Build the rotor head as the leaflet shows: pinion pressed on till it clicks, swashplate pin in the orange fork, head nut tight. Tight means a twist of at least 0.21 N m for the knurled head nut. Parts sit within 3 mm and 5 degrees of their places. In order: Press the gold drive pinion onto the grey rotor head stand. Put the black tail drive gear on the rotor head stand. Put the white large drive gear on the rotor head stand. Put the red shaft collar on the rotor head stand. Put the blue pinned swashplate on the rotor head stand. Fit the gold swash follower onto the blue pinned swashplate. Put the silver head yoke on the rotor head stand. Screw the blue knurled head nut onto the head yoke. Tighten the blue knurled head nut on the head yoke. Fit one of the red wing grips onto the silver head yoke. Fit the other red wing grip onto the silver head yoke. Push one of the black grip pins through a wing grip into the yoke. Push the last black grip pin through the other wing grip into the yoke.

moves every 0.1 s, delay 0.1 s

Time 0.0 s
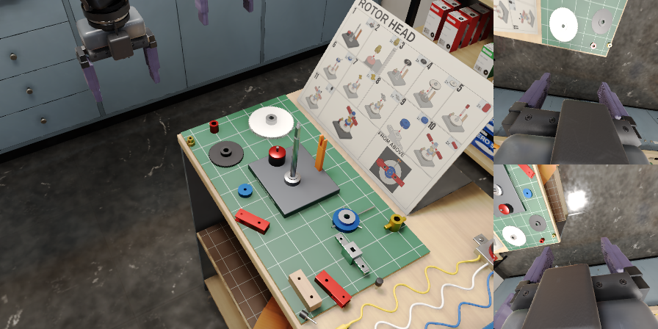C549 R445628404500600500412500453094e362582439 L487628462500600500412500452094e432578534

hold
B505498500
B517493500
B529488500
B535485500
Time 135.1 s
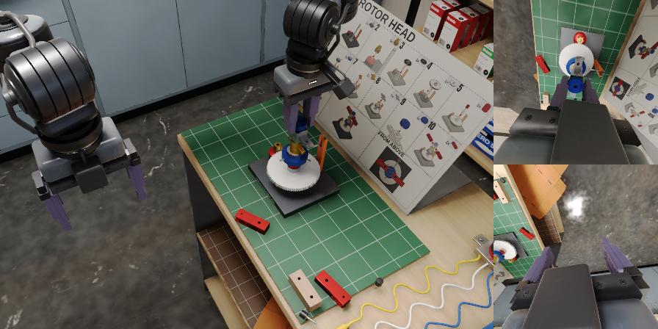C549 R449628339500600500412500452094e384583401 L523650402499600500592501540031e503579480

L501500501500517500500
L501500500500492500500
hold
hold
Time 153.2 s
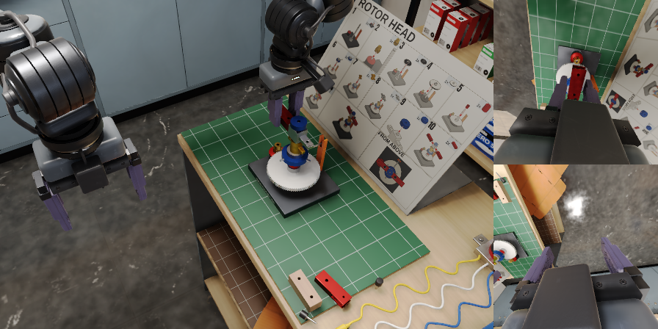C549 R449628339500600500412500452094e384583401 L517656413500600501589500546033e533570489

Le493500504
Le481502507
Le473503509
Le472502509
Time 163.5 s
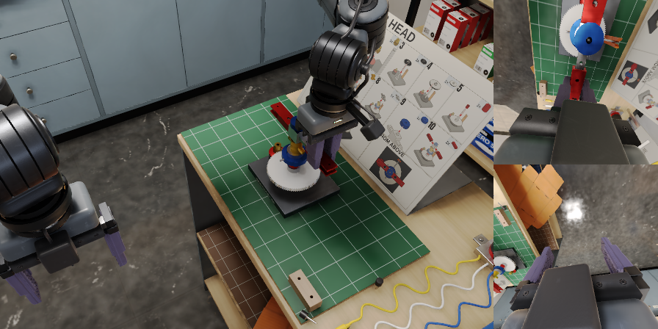C549 R446628314500600500412500453094e381583376 L532655384500600499588500547022e510576461

L499500500
L499499500
hold
L499499500
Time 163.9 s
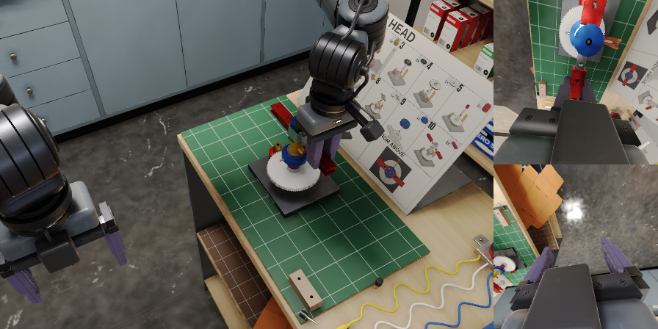C549 R446628314500600500412500453094e381583376 L531655385500600500588500547022e510576461

L500499500500500500500
hold
hold
L500500500
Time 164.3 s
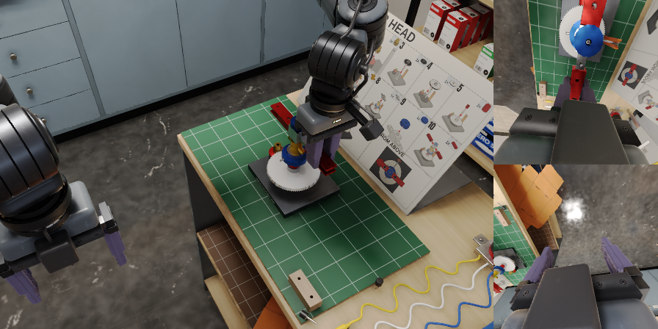C549 R446628314500600500412500453094e381583376 L531655385500600500588500547022e511576462

hold
L500501500
hold
L499500500
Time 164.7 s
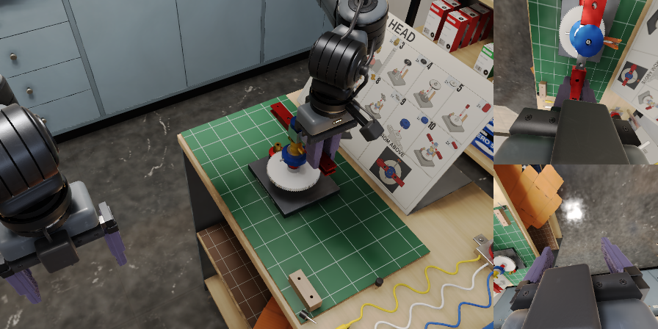C549 R446628314500600500412500453094e381583376 L531656385500600500588500547022e510576461

L499499500
hold
hold
L497500505
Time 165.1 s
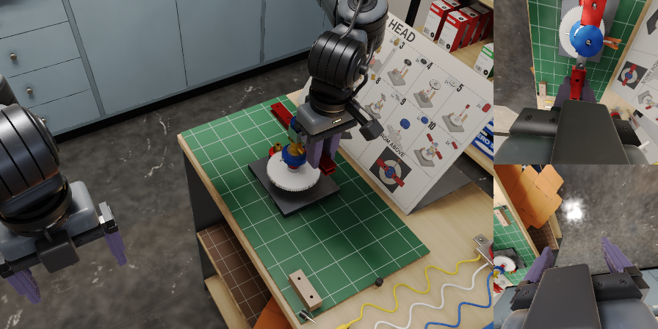C549 R446628314500600500412500453094e381583376 L531655385500600500588500547022e511576461

L494500509
L493500511
L494500510
L495500509e499494510
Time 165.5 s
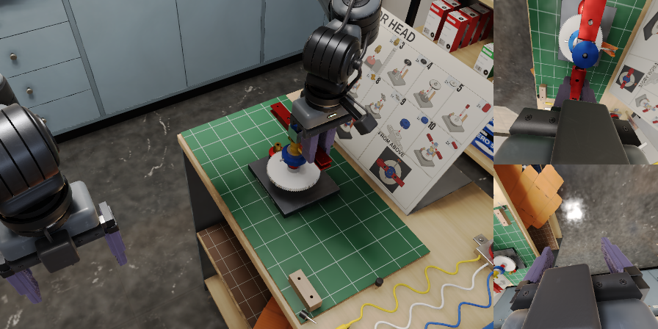C549 R446628314500600500412500453094e381583376 L529655389500600500588500547022e512573467

L496500506e498496507
L498500503
hold
hold
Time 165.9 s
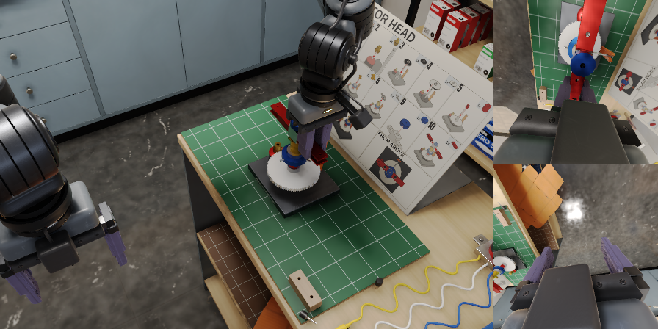C549 R446628314500600500412500453094e381583376 L528655391500600500588500547022e512572469

L499500501500500500511
hold
hold
hold
L500500500
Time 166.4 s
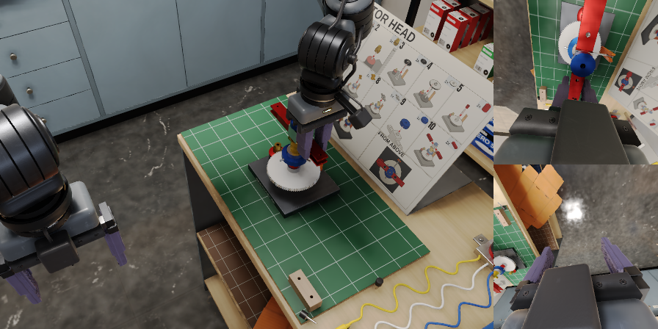C549 R446628314500600500412500453094e381583376 L528656391500600500588500547033e512571469

hold
hold
hold
L502490497500495500494
L504480493500488500500
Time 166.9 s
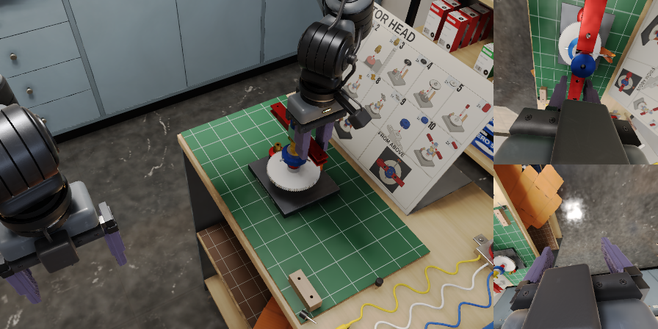C549 R446628314500600500412500453094e381583376 L528654390500600500587500550033e509572468

L507484487500474500500
L511491482500462500500
L513493480501456500500
L513493479501454500500
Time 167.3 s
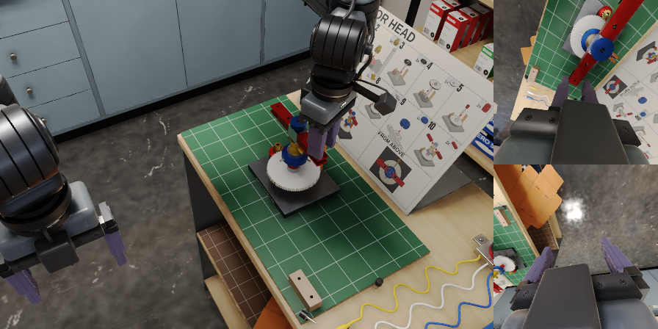C549 R446628314500600500412500453094e381583376 L533648383500600500551500586027e489579452

L513493478500454500500
L514493479500455499500
L513495479501455499500
L513497480500455500500
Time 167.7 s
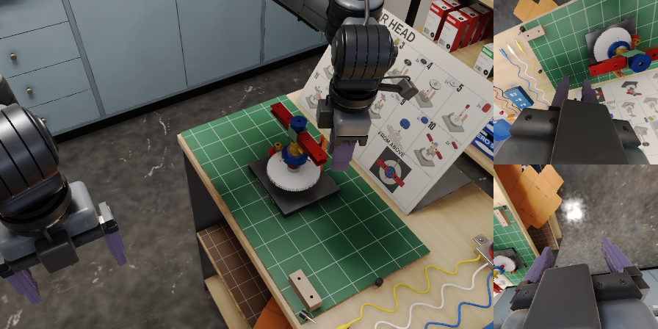C549 R446628314500600500412500453094e381583376 L538646374500600500483500598027e487581443

L512500481500455500500
L511503482500455500500
L511507483500455499500
L510510484500455499500
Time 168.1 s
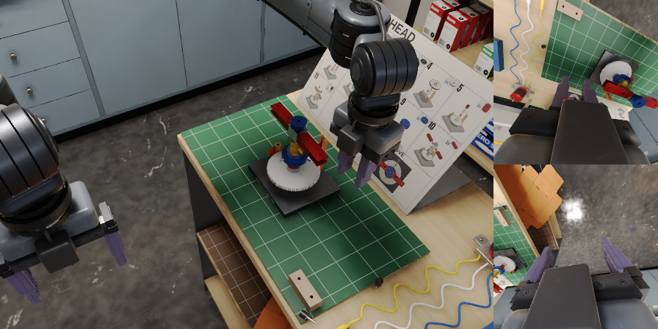C549 R446628314500600500412500453094e381583376 L543647365500600500423500564027e493583438

L509514485500455500500
L508518486500455500500
L508519486500455499500
L508520487500455499500
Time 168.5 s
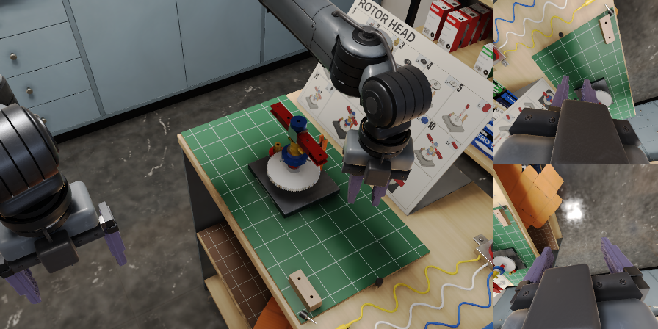C549 R446628314500600500412500453094e381583376 L547655359500600501400500499027e499584434

L508520487500455500500
L508520487499455500500
L508520487499455499500e498501472
L508520487500455500500
